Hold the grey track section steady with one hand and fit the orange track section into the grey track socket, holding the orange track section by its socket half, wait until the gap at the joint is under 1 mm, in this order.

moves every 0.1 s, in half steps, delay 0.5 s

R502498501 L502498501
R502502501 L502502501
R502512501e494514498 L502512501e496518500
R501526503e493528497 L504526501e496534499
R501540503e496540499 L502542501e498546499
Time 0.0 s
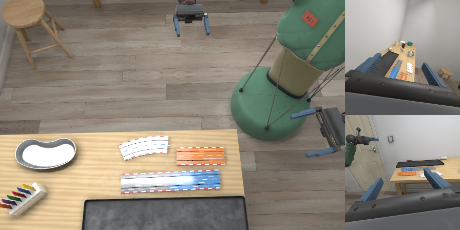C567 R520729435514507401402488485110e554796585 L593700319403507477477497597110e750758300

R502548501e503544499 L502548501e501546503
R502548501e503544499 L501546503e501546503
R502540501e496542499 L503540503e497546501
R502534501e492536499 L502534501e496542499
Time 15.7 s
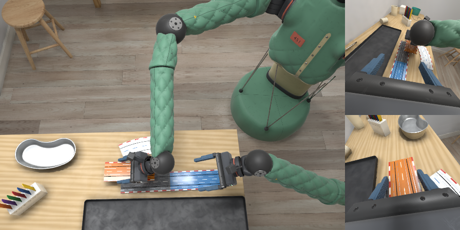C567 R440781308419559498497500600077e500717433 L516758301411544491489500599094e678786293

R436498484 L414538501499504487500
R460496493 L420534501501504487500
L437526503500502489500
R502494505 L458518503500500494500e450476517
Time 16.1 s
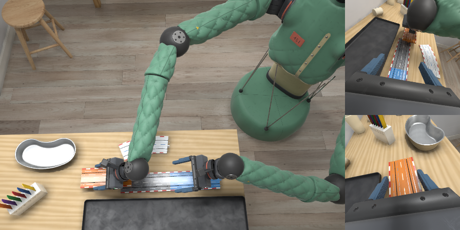C567 R417782302419559497496499600077e505726422 L496768301416553493492500600094e659784297

L480504501
L499496497500500500500
hold
R506496502
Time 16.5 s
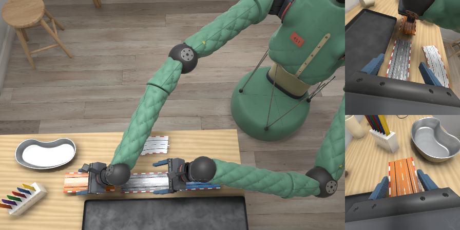C567 R406783299419559496495500600077e512733413 L478777301421561496495500600094e643780303

hold
hold
R506494507
hold
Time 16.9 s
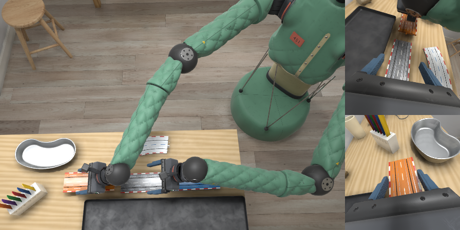C567 R406782299419558496495500600077e511733414 L476778301422562496495500600094e641777303

L504496500
R505496504
L504496500
hold
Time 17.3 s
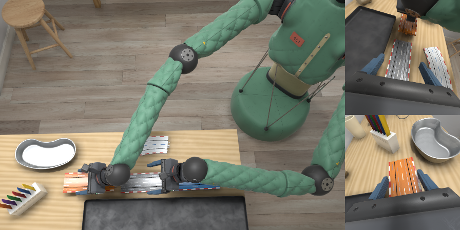C567 R406782299419558496495500600077e511733413 L476778301422562496495500600094e641777303

hold
R507506503 L486518503e480502512
R510516502500498500500 L471538504e472502517
R510522502 L469542503e467502519
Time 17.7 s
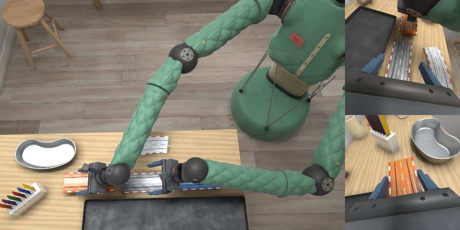C567 R406783299419558496495500600077e511733413 L476778301422562496495500600094e641777303

R507518505 L476534501500498500500e475500516
R509516504 L486526503e480504514
R507514505 L499520504
R505508504 L504512501
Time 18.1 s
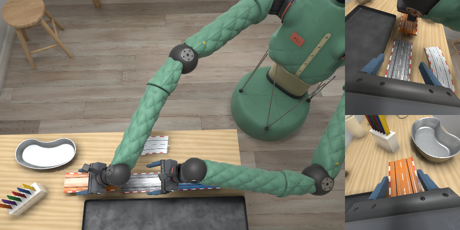C567 R407785299419558496495500600077e511734413 L473782301422562496495500600094e639777304

R505502504 L502504501
hold
hold
hold
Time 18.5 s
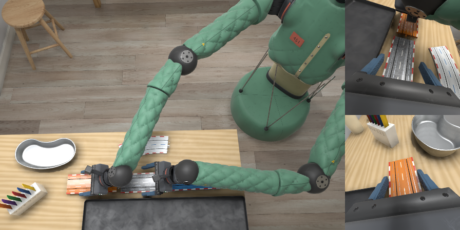C567 R407790299419559496494500600077e511736413 L469789301422562496495500600094e637777305

L502498501500500500460
L502498501500500500460
L502496501500500500460
L502496501500500500490
L502496501500500500490
L502496501500500500490
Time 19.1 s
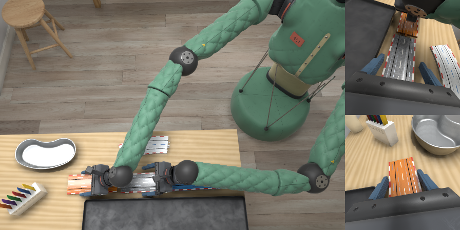C567 R407790299419558496495500600077e512737413 L469790301422562496495500600094e637777305

L503496503
L502496505
L502496507
hold
L500496504
L501496503
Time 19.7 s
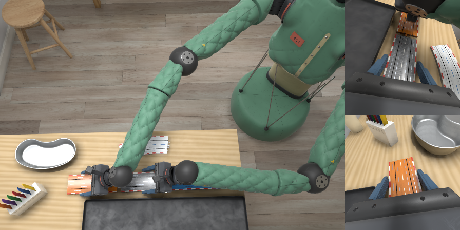C567 R407790299419558496495500600077e512737413 L469790301422562496495500600077e637777305

hold
hold
hold
hold
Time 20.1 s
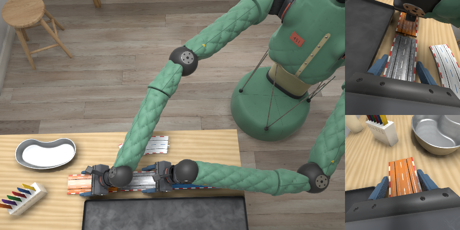C567 R407790299419558496495500600077e512737413 L469790302422562496495500600077e637777305

R507496509
R508496514
R508496512
R510496506500502500500
R512496502
R510498502500500500500
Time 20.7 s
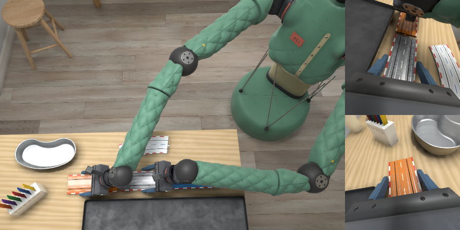C567 R407790299419558496495500600077e511736414 L469790302422562496495500600077e637777305

R512498502 L500496500
R514498503
R516498502 L497496501
R519498501 L496498500
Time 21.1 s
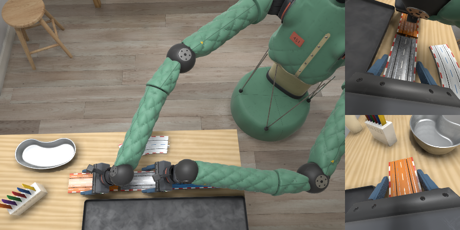C567 R408790300419558496495500600077e510735415 L469790302422562496495500600077e637777305

R521498502
R522498500 L494498500
R522498500
R522498500 L491498501499498502500
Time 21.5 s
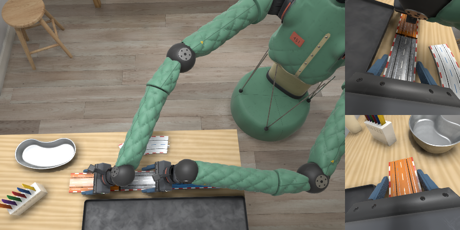C567 R409790300419558497496500600077e509734416 L469790303422563496495500600077e637777305

R519498501
hold
R513498499 L496496500
R509498499 L497496501
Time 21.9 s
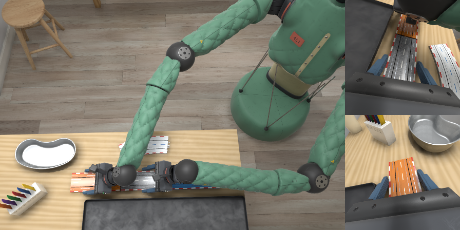C567 R411790301418558497496500600077e509734417 L469790302422563497495500600077e637777305

R506498500 L498498499
R504498501 L500498500
hold
hold
hold
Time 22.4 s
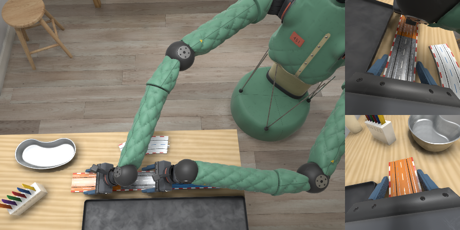C567 R411790300418558497496500600077e509734417 L469790302422563496495500600077e637777305

R506498502501498498512 L502496501499500502512
hold
hold
hold
R503494503 L501494503
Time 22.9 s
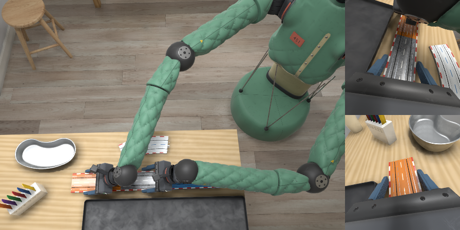C567 R411790300418558496496500600077e509734417 L469790302422563496495500600077e637777305

R503476503 L501476503
R506452502500500500500 L504452501
R518422503 L516424502
R531406503 L531408503
R543402504e509460493 L543402504
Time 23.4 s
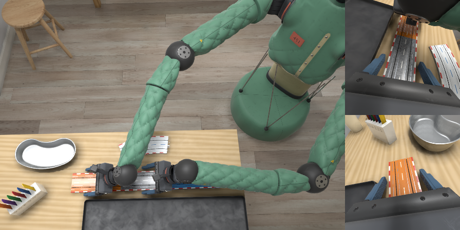C567 R411790300419558496495500600089e508734417 L469790302422562496495500600089e637777305

R547410506 L548410504
R543426504 L542428503
R533446502 L532446502
R519468501 L519470501
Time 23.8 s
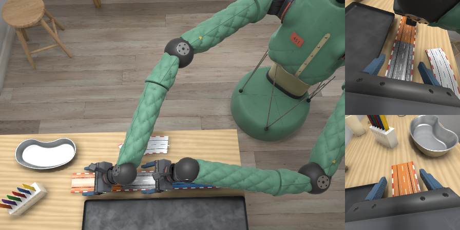C567 R413779300419558496495500600089e507725420 L471779302422562496495500600089e638771302

R506488502 L506486502
hold
hold
hold
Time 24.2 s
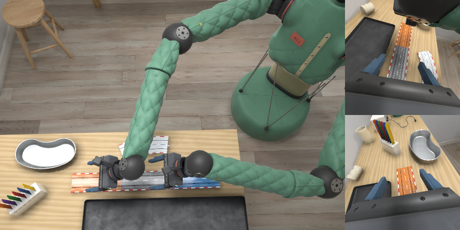C567 R423761301419558496495500600089e506713425 L480761303421562496495500600089e644764298

hold
hold
R506496502
hold
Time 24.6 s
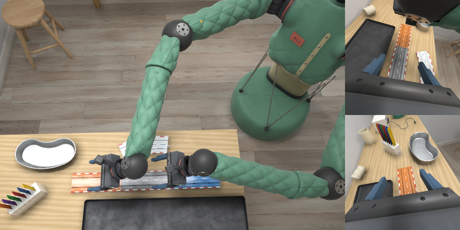C567 R424759301419558496495500600089e506712425 L481759303422562496495500600089e644764298

hold
hold
hold
hold
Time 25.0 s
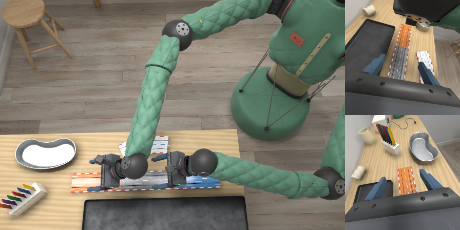C567 R424759301419558496495500600089e506712425 L481759303422562496495500600089e644764298

R501496503
hold
hold
hold
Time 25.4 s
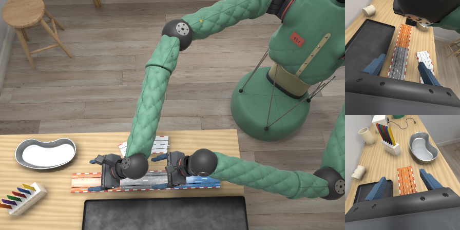C567 R424759301419558496495500600089e506712425 L481759303422562496495500600089e644764298

hold
hold
hold
hold
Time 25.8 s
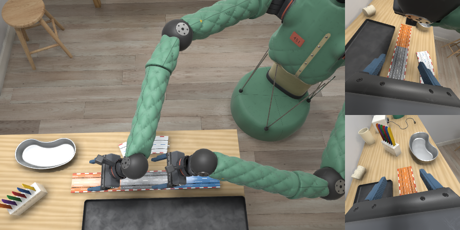C567 R424759301419558496495500600089e506712425 L481759303422562496495500600089e644764298

hold
hold
hold
hold
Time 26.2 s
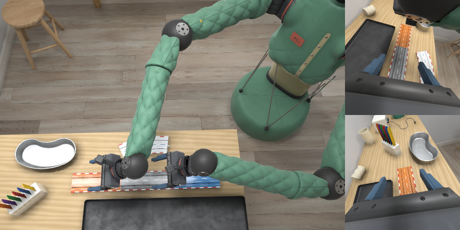C567 R424759301419558496495500600089e506712425 L481759303422562496495500600089e644764298

hold
hold
hold
hold
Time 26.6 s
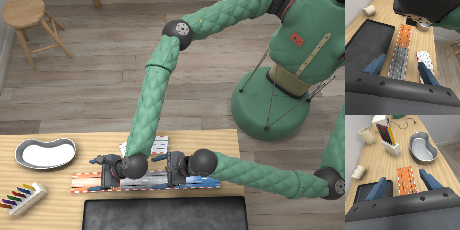C567 R424759301419558496495500600089e506712425 L481759303422562496495500600089e644764298

done
